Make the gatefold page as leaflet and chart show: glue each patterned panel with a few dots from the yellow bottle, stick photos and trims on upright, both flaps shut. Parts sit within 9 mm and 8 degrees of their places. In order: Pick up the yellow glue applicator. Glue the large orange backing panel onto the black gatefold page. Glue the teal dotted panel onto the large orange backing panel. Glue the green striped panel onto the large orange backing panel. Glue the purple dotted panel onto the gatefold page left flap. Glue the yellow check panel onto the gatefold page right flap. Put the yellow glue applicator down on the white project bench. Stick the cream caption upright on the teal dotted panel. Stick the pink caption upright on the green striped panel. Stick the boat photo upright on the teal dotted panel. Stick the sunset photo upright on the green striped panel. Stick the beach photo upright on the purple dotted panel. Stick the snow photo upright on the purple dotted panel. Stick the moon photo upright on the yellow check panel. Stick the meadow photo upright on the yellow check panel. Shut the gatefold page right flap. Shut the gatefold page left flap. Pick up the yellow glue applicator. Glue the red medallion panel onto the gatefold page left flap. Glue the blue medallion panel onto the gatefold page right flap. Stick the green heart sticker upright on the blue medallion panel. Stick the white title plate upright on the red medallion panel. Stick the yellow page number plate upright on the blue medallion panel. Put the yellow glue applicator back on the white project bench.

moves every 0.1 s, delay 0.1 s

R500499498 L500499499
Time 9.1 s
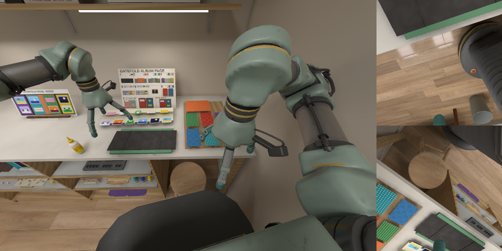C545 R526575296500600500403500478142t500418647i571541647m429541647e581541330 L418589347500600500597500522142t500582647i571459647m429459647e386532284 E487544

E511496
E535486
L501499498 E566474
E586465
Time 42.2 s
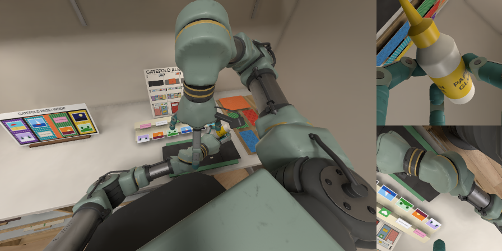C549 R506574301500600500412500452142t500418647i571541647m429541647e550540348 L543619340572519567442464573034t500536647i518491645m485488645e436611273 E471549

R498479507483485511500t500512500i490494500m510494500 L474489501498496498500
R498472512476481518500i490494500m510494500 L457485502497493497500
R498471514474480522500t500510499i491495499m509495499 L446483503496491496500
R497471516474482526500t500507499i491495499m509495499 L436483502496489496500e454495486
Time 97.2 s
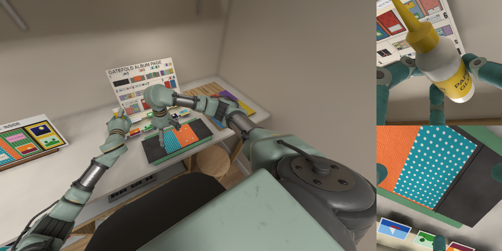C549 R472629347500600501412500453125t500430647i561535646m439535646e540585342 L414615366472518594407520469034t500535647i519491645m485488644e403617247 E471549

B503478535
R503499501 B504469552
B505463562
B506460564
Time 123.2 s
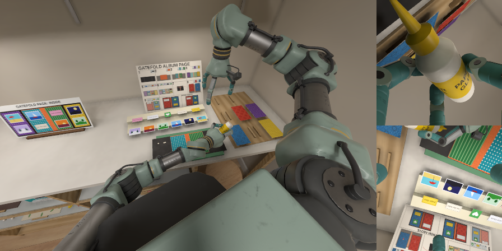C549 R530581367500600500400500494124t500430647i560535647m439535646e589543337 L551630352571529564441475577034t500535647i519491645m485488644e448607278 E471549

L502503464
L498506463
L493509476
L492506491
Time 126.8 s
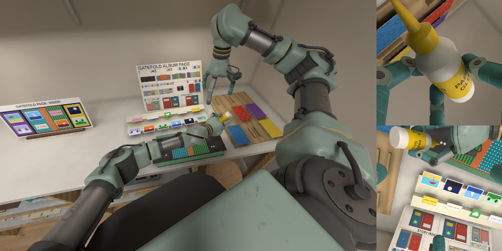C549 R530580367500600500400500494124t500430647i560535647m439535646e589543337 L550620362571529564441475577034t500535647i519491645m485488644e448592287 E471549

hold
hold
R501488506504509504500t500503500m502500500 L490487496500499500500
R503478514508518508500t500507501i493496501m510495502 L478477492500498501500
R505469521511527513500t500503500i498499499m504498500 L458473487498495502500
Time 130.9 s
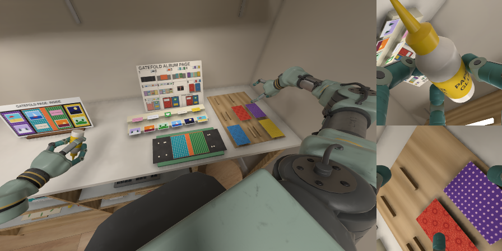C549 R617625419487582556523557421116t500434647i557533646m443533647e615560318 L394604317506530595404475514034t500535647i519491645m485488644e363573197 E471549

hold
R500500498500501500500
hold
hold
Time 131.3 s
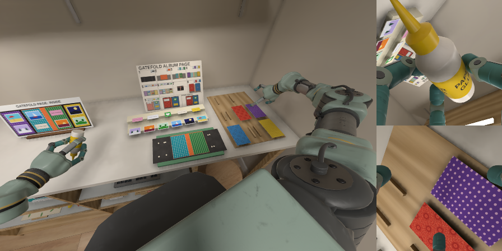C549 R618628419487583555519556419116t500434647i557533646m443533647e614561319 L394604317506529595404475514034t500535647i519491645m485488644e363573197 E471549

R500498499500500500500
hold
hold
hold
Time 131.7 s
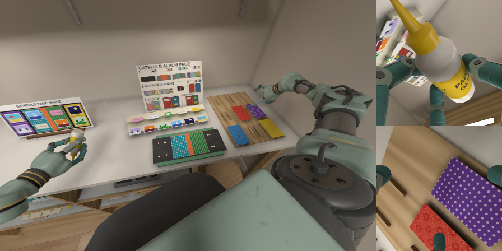C549 R618628419487583555519556419116t500434647i557533646m443533647e614561319 L394604317506530595404475514034t500535647i519491645m485488644e363573197 E471549

hold
R499497498
R499497497
hold
hold
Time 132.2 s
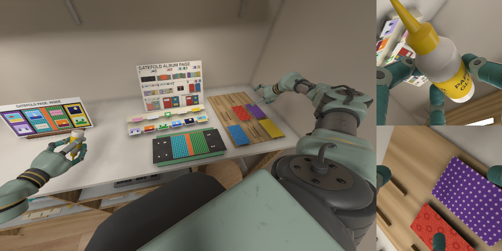C549 R618627419487583555519556419116t500434647i557533646m443533647e614561319 L394604317506530595404475514034t500535647i519491645m485488644e363573198 E471549

hold
R500510498
R499521497500499500500
R499527497
R499524497
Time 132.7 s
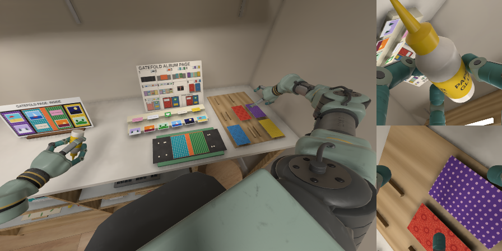C549 R618632418487583555519556419116t500434647i557533646m443533647e613563320 L394604317506530595404475513034t500535647i519491645m485488644e363573198 E471549

R499519497e492507507
R499514497e493505506
R499510498e493506506
R499510498
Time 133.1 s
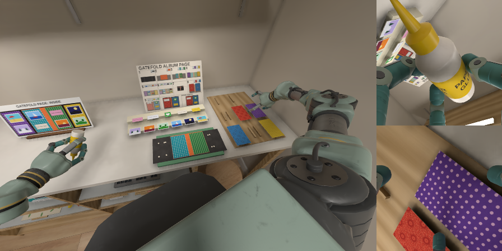C549 R617640418487583555519556420116t500434647i557533646m443533647e611566321 L394604317506530595404475514034t500535647i519491645m485488644e363573197 E471549

hold
R500502499
hold
Rt500506500i496498500m504498500
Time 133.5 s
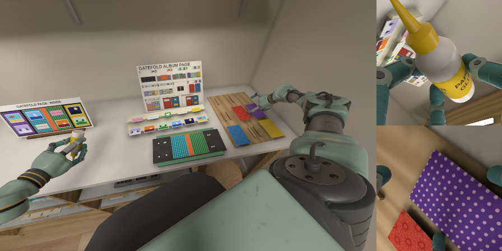C549 R617643418487583554519556419116t500434647i557533646m442532647e610568322 L394604317506529595404475513034t500535647i519491645m485488644e363573198 E471549

Rt500514500i489494500m511495500
Ri489494500m511495500
Rt500508500i500500501m510495500
Ri505503500m504497500
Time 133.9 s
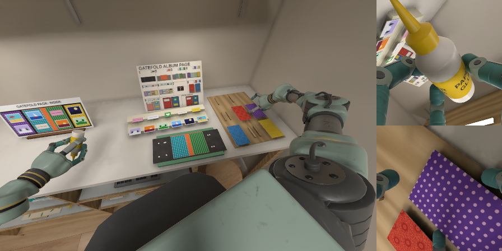C549 R617643418487583554519556419095t500446647i549528646m451528646e610568322 L394604317506530595404475514034t500535647i519491645m485488644e363573198 E471549

Rt500502500m499500500
Rt500493500i493497500m503499500
Rt500495500i490495500m505498500
Rt500497500i490494500m506497500
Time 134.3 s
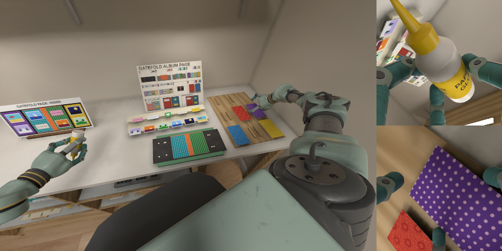C549 R618643418487583554519556419096t500445647i551529647m453527647e610568322 L394604317506529595404475514034t500535647i519491645m485488644e363573198 E471549

Rt500501500i493496500m505497500
R499498498t500503500i495497500m503498500
Rt500503500i496498500m504498500
R500497498t500503500i496498500m504498500
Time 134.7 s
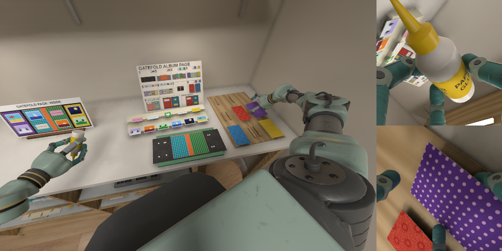C549 R617643418487583555519556419085t500445647i542524647m458524647e610568322 L394604317506530595404475514034t500535647i519491645m485488644e363573197 E471549

R500492499t500504500i503502500m497502500
R499485499t500503500
R499474499i504502500
R499466498
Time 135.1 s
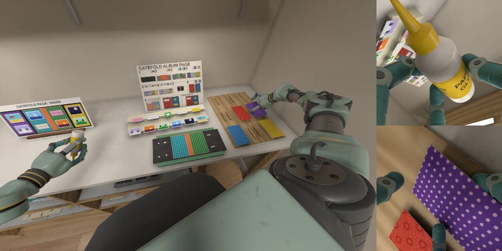C549 R617640418487583554519556419085t500449647i544525647m457525647e611565321 L394604317506530595404475514034t500535647i519491645m485488644e363573197 E471549

R500462498
R500465498
R500476498
hold
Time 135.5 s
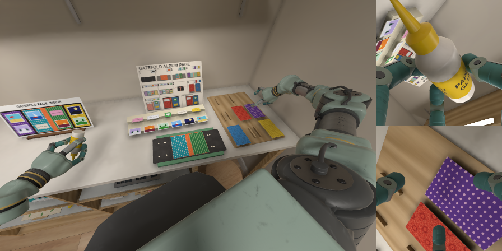C549 R617628418487583555519556420086t500449647i544525647m456525647e615560318 L394604317506529595404475513034t500535647i519491645m485488644e363573198 E471549

hold
hold
R499498499
hold
R499492499
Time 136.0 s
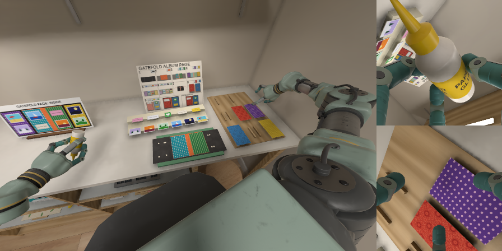C549 R617627418487583554519556419086t500449647i544525647m456525647e615559318 L394604317506530595404475514034t500535647i519491645m485488644e363573198 E471549

R499483499
R499475499
R499475498e501487500 Li497510496m504517494e500501502
R500479498e500485502 Le500501502
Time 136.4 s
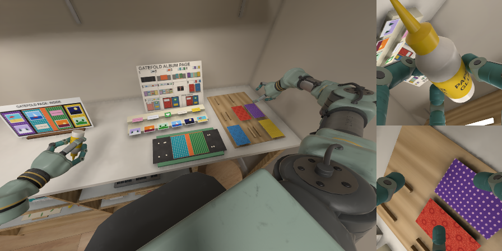C549 R617620418487583554519556419086t500449647i544525647m456525647e616557317 L394604317506529595404475513034t500535647i519491645m485488644e363573197 E471549

R500485498e499489503
Re498495503
R500497498 Lt500475491i497511496m505518494
hold
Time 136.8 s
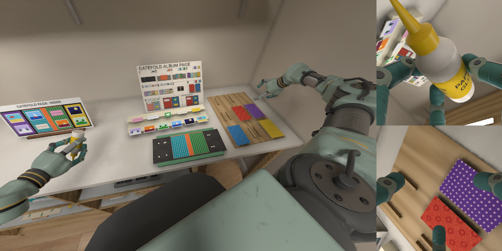C549 R617617418487583554519556419086t500449647i544525647m456525647e616554317 L394604317506530595404475514034t500535647i518491644m485488644e363574198 E471549

hold
B499500501
B493497508
B482492521
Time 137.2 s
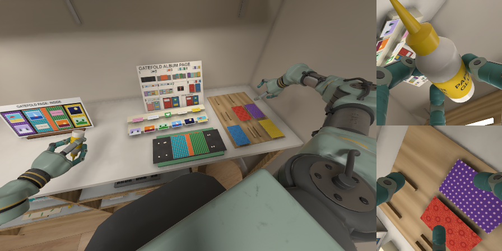C549 R618617417487583554519556419086t500449647i544525647m456525647e617554316 L394605317506530595404475514034t500535647i518491644m485488644e363574197 E471549

R500497497500499500500 B469486536
B458481549
B449477559
B443474566
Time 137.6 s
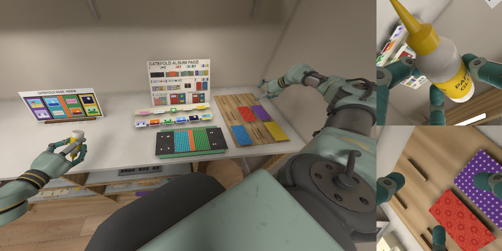C549 R618617417487583554520556420086t500449647i544525647m456525647e618554315 L394604316506529595404475514034t500535647i518491644m485488644e364573196 E471549

B442473569
B444473567
B449476561
B457480552
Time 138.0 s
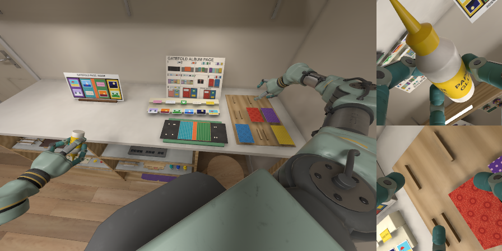C549 R617617419486583554520556420086t500449647i544525647m456525647e615554319 L393604318506529595404475513034t500535647i518491644m485488644e362574199 E471549

B467485540
B479490525
B490496512
B494496511
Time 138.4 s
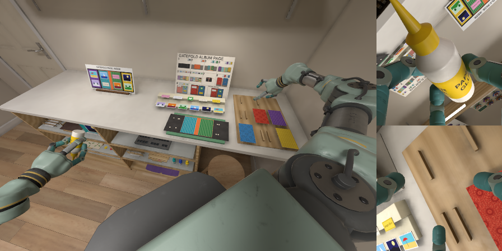C549 R616617419486583554520556420086t500449647i544525647m456525647e614554319 L393604318506529595404475513034t500535647i518491644m485488644e361574199 E471549

B489490523
B481481541
B473474555
B468469564
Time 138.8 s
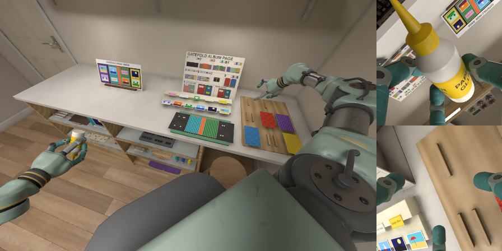C549 R619617417487583554520556419086t500449647i544525647m456525647e618554314 L395605317506530595404475514034t500535647i518491644m485488644e362573200 E471549

B465466569
B465465571
B467467569
B471471562
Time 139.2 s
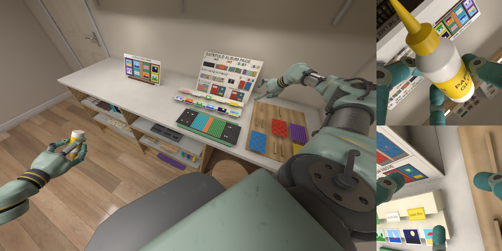C549 R617617418486583554520556420086t500449647i544525647m456525647e615554318 L393604318506529595404475513034t500535647i518491644m485488644e362574199 E471549

B477477550
B483484535
B491492518
hold
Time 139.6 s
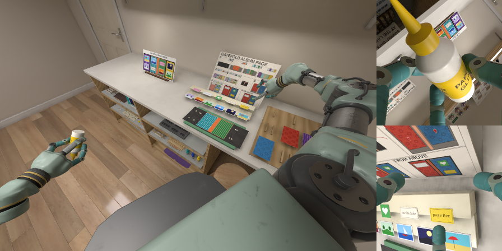C549 R616617418487583554520556419086t500449647i544525647m456525647e614554318 L393604318506529595404475513034t500535647i518491644m485488644e361574198 E471549

hold
hold
hold
hold
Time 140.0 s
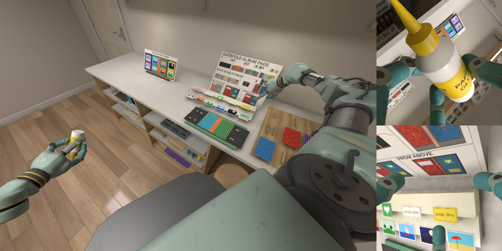C549 R617617418487583554520556419086t500449647i544525647m456525647e617554317 L394605317506530595404475514034t500535647i518491644m485488644e363574197 E471549

hold
hold
hold
hold
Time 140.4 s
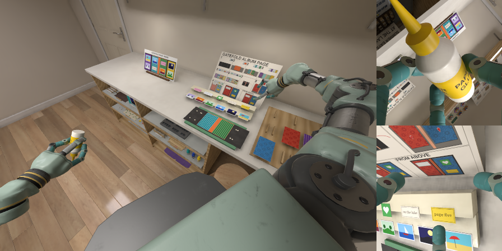C549 R617617418487583554520556419086t500449647i544525647m456525647e616554317 L394604317506529595404475513034t500535647i518491644m485488644e362574198 E471549

hold
hold
R494496497500488493500t500495500i504503500m496503500
R487494496501475487500t500487500i512507500m488507500
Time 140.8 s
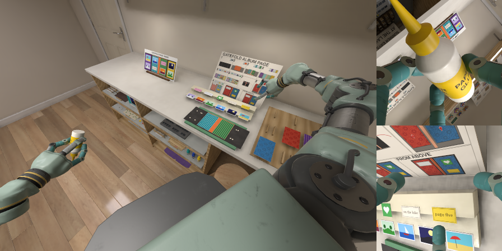C549 R617617418487583554524555420087t500448647i545526647m455526647e616554317 L394604317506530595404475514034t500535647i518491644m485488644e363574197 E471549

R482493496501466483500t500483500i517510500m483510500
R482495495501464482500t500485500
R484497494501464482500t500490500
R486499492501464483500
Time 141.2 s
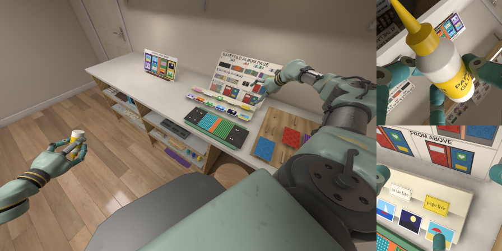C549 R611616416483586548567546441124t500430647i561535647m439535647e615554318 L394604317506530595404475514034t500535647i518491644m485488644e363574197 E471549

R489501491501464484500t500499500
R491502490502463484500
R493503489502463484500
R494504487502463485500
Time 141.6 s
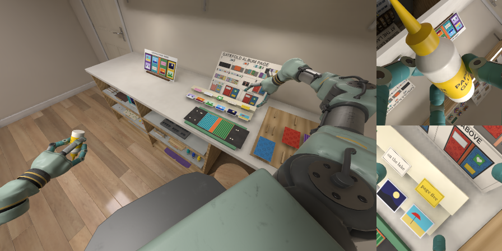C549 R607617413480589541593530480126t500429647i561535647m439535647e614554319 L394604317506530595404475514034t500535647i518491644m485488644e363574197 E471549

R497506485502463486500
R500507484502463486500
R503508483503462487500
R506509481503462487500
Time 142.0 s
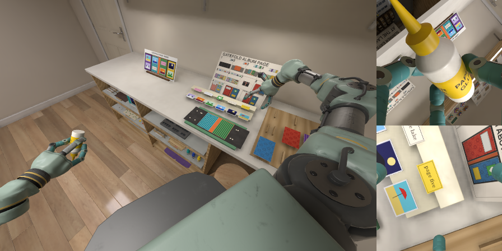C549 R607620408479592534596512526126t500429647i561535647m439535647e615555318 L394604317506530595404475514034t500535647i518491644m485488644e363574197 E471549

R510510479502462487500
R513510477502462488500
R516511475502462488500
R520511473503462489500
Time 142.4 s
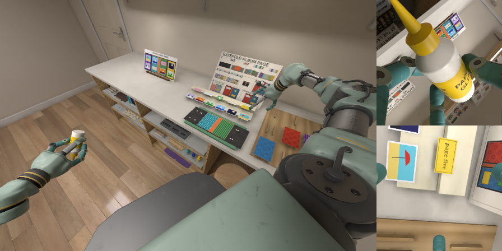C549 R611625400479594526573497568126t500429647i561535647m439535647e617555316 L394604317506530595404475514034t500535647i518491644m485488644e363574197 E471549

R524512471503461489500
R528511469502461489500
R533511466502461489500
R536510463501461489500
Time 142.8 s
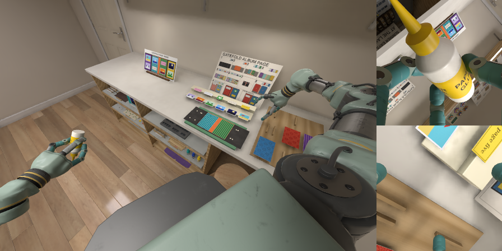C549 R621630389481596519531487594126t500429647i561535647m439535647e621555310 L394604317506530595404475514034t500535647i518491644m485488644e363574198 E471549

R540510460501461490500
R543508457500461490500
R547506454500462490500
R550503452499462490500e512495478 Le500500502
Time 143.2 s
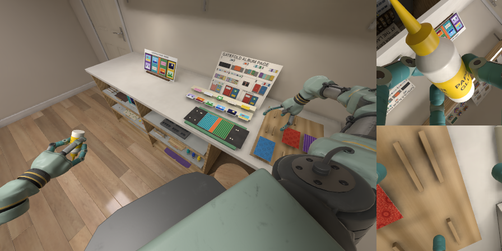C549 R639634372487599511476486596126t500429647i561535647m439535647e626552303 L394604318506530595404475514034t500535647i518491644m485488644e363574198 E471549

R551501450499462491500e513495476
R551498449498463491500e513496475
R550495448497465491500e512494475
R547492451496468492500e510496475
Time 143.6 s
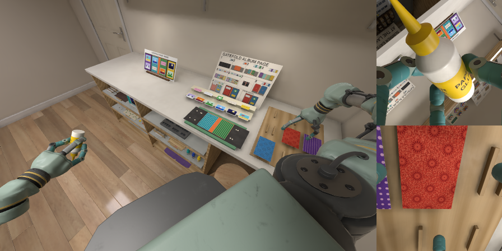C549 R658634354495600504435494575126t500429647i561535647m439535647e630550294 L394604318506529595404475514034t500535647i518491644m485488644e362573198 E471549

R539492458497473494500e508497479
R530493467497480495500e505496485
R518495479498488497500
hold
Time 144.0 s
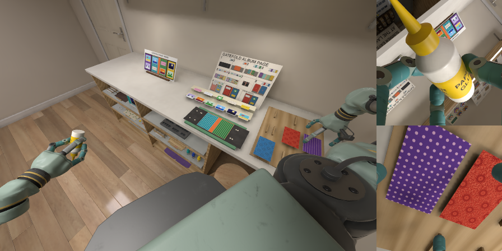C549 R668632343500600500419500559126t500429647i561535647m439535647e633549287 L393604318506529595404475513034t500535647i518491644m485488644e362573198 E471549

hold
hold
hold
hold
R500510500500499500500
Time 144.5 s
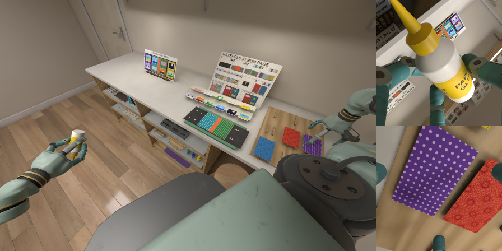C549 R669632343500600500419500558126t500429647i561535647m439535647e633549287 L394604318506530595404475514034t500535647i518491644m485488644e362573198 E471549

R500521502
R500528503501498500500
R500525502
R500519501
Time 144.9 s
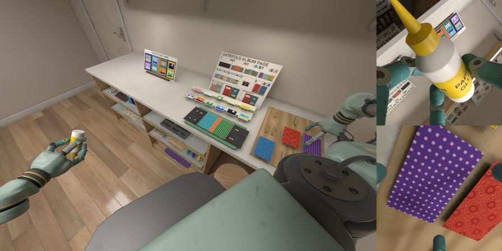C549 R669640344500600500418500557126t500429647i561535647m439535647e631552292 L393604318506530595404475514034t500535647i518491644m485488644e362573198 E471549

R500514499
R500511498500500499500
R499510499
R499506499
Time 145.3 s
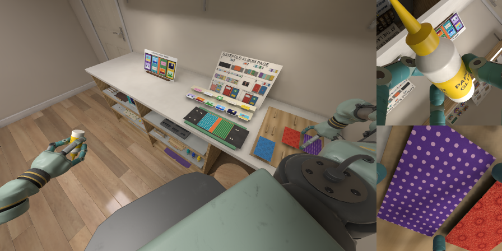C549 R669646344500600500417500556126t500429647i561535647m439535647e630554295 L393604318506529595404475513034t500535647i518491644m485488644e362573198 E471549

R500502499
hold
Rt500505500i497498500m503498500
Rt500511500i491495500m509495500
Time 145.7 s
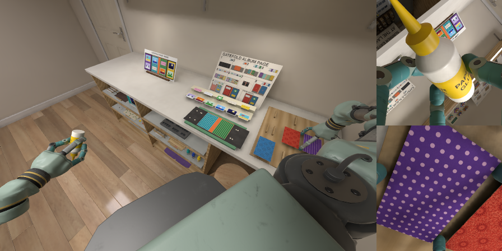C549 R669647344500600500417500556125t500430647i561535647m439535647e629554296 L393604318506530595404475513034t500535647i518491644m485488644e362573198 E471549

Rt500503501i497498501m503498501
Rt500499500i499499500m502499500
Rt500495500i497498500m504498500
Ri497499499m503498499
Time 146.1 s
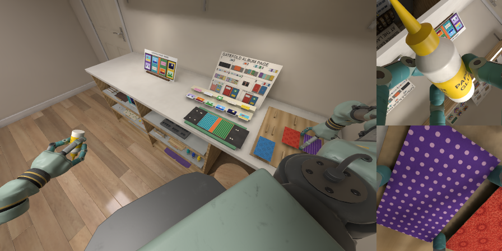C549 R669647344500600500417500556116t500433647i557533647m443533647e629554296 L393604318506530595404475513034t500535647i518491644m485488644e362573198 E471549

Ri497498499m503498499
Rt500503500i499500500m501499500
Rt500506500i498498501m503498501
Ri498499500m501499500
